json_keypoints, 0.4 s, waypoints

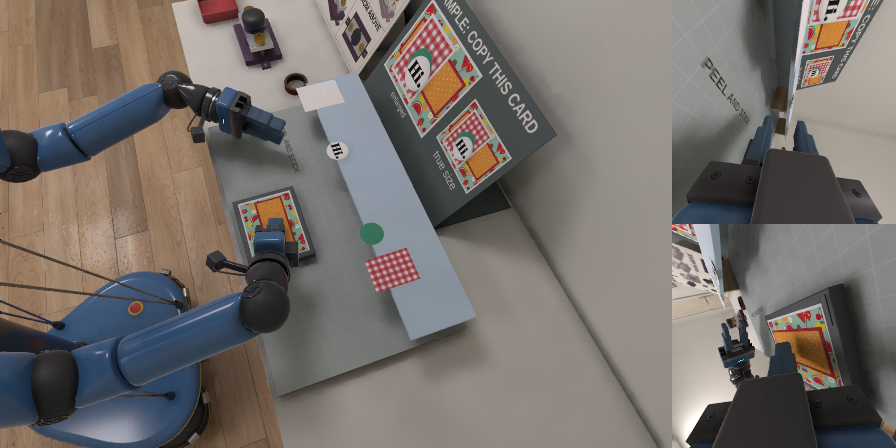R 583 -30 923, 24 81 -53, -15 -51 -85, 0. L 642 162 952, 78 -60 -16, 11 -13 99, 32. Base. Camera 561 -385 1630, 17 41 -90, 95 -32 3
{"right": {"points": [553.8, -127.7, 986.7, 584.0, -25.0, 931.5, 581.0, -35.2, 914.5]}, "left": {"points": [548.3, 234.8, 972.0, 644.8, 159.1, 977.8, 639.0, 165.6, 926.6]}, "base": [0.0, 0.0, 0.000]}

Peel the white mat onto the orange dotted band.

{"right": {"points": [596.3, -167.1, 1008.9, 606.1, -60.4, 953.9, 605.2, -71.0, 936.9]}, "left": {"points": [555.1, 233.3, 971.3, 674.3, 206.0, 982.4, 668.3, 208.2, 930.8]}, "base": [0.1, -0.1, 0.000]}
